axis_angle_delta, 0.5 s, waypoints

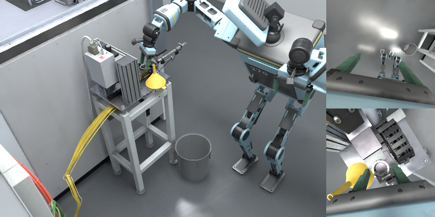R 384 -623 876, 30 -11 -95, -35 -94 -1, 62. L 391 232 1106, 0 0 -100, 0 -100 0, 110. Camera 1387 599 1986, -49 -54 -68, -69 72 -8

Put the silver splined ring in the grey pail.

right position: 0.0 0.0 -0.7; rotation: -0.31 -0.53 -0.79 0.1; gripper: 4.2
left position: 0.0 0.0 0.0
